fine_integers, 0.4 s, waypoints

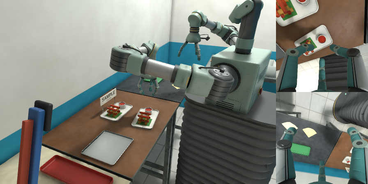R 398 -338 271, 0 0 -100, 0 100 0, 142, tips 0 -82 147, 71 41 147, -71 41 147. L 434 86 145, 0 0 -100, 37 -93 0, 49, tips 0 33 146, 28 -16 146, -28 -16 146. Base. Camera -164 933 628, 57 -71 -42, -78 -63 1
39774,-33811,27149,-3,-31397,-36,14210,0,-8184,14667,7068,4080,14675,-7072,4081,14673,43429,8611,14541,-30843,-5966,-39,4932,0,3288,14633,2837,-1634,14641,-2800,-1620,14627,0,0,0

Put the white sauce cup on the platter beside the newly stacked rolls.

39802,-33787,27143,0,-31396,-18,14210,0,-8180,14669,7068,4079,14675,-7068,4079,14675,43459,8577,15528,-30842,-5965,-6,4967,0,3297,14630,2862,-1679,14636,-2781,-1635,14620,-3,-10,-5
